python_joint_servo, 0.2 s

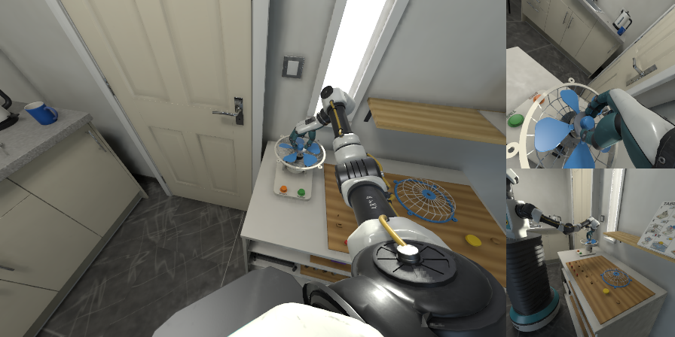R joints 47 42 56 66 -97 -70, 520 -493 184, 0 0 -100, 58 82 0, 29, tips 15 25 124, 24 69 126, 7 69 126, -10 41 66, -21 39 60. Torso joints 385. Base. Head -26 47. Camera 72 -40 705, 60 -30 -74, -44 -90 1
arm.servo_j([0.821, 0.735, 0.982, 1.147, -1.699, -1.216])
arm.gripper.move(0.029)
arm.move_thumb(0.015, 0.025, 0.124)
arm.move_index(0.024, 0.069, 0.126)
arm.move_middle(0.007, 0.069, 0.126)
arm.move_ring(-0.010, 0.041, 0.066)
arm.move_little(-0.021, 0.039, 0.060)
torso.move(0.385)
base.move(0.000, 0.000, 0.000)
head.move(-0.455, 0.822)

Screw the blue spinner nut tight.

arm.servo_j([0.820, 0.735, 0.982, 1.144, -1.697, -1.213])
arm.gripper.move(0.019)
arm.move_thumb(0.015, 0.029, 0.124)
arm.move_index(0.024, 0.063, 0.126)
arm.move_middle(0.007, 0.063, 0.126)
arm.move_little(-0.021, 0.039, 0.059)
